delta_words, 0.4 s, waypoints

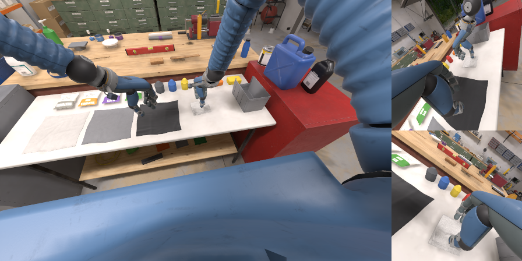R 32 599 683, 1 100 0, -22 0 97, 61, tips 26 32 198, 37 118 200, 7 118 199, -22 119 194. L -262 503 504, 0 100 1, -56 1 -83, 43, tips 27 -41 198, 37 -109 200, 7 -109 200, -22 -110 194. Camera 1473, 0 81 58, 100 0 0

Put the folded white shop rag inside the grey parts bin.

R left 4 down 38 away 5 ccw 1 open 1t500501500i499501500m500500500r500500500 L right 1 tipaway 0 close 1t500500500i500500500m500499500r500500500
